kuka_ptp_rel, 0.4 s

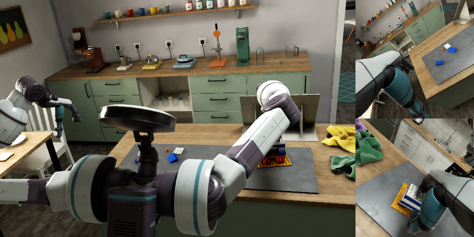R joints 139 31 -127 55 -60 115 1, 808 -404 103, -1 0 -100, -97 -24 1, 28, tips 24 24 133, 25 90 132, 9 54 93. L joints 118 107 -33 131 110 -96 30, 358 461 395, 1 0 -100, -100 1 -1, 119, tips 21 14 152, 30 -130 154, 6 -130 154. Torso joints 374. Base. Camera -707 -433 962, 85 31 -42, 28 -95 -13

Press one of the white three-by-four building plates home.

R: PTP_REL {A1 0.42, A2 0.02, A3 0.17, A4 0.10, A5 0.02, A6 0.44, A7 0.13}
R: GRIP(32.1)
R: SET_index({index_x -1.0, index_y 3.4, index_z 3.2})
L: PTP_REL {A1 0.08, A2 0.13, A3 -0.04, A4 -0.02, A5 0.08, A6 0.03, A7 -0.11}
